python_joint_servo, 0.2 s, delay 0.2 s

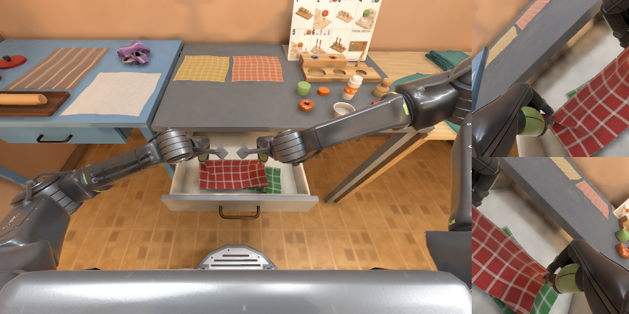R joints 104 31 -127 123 -138 59 -77, 432 -89 805, -3 0 -100, 99 15 -3, 0, tips 14 41 125, 17 50 125, 6 45 63, -10 43 56, -22 42 51. L joints 49 39 -64 124 31 -88 62, 433 106 802, -4 0 -100, -99 15 3, 0, tips 8 -46 123, 17 -50 125, 6 -45 63, -10 -43 56, -22 -42 51. Torso joints 345. Base. Head 0 54. Camera 95 0 1303, 58 0 -81, 0 -100 0
right.servo_j([1.817, 0.539, -2.225, 2.146, -2.402, 1.037, -1.338])
right.gripper.move(0.000)
right.move_thumb(0.014, 0.041, 0.125)
right.move_index(0.017, 0.050, 0.125)
right.move_middle(0.006, 0.045, 0.063)
right.move_ring(-0.010, 0.043, 0.056)
right.move_little(-0.022, 0.042, 0.051)
left.servo_j([0.848, 0.685, -1.118, 2.157, 0.538, -1.530, 1.080])
left.gripper.move(0.000)
left.move_thumb(0.008, -0.046, 0.123)
left.move_index(0.017, -0.050, 0.125)
left.move_middle(0.006, -0.045, 0.063)
left.move_ring(-0.010, -0.043, 0.056)
left.move_little(-0.022, -0.042, 0.051)
torso.move(0.345)
base.move(0.000, 0.000, 0.000)
head.move(-0.001, 0.951)

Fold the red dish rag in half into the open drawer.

right.servo_j([1.799, 0.530, -2.229, 2.105, -2.398, 1.011, -1.355])
right.move_thumb(0.019, 0.073, 0.109)
right.move_index(0.023, 0.019, 0.107)
right.move_ring(-0.010, 0.043, 0.057)
right.move_little(-0.021, 0.042, 0.051)
left.servo_j([0.855, 0.685, -1.141, 2.122, 0.534, -1.494, 1.079])
left.move_thumb(0.019, -0.074, 0.108)
left.move_index(0.023, -0.020, 0.108)
left.move_middle(0.006, -0.044, 0.063)
head.move(0.001, 0.950)
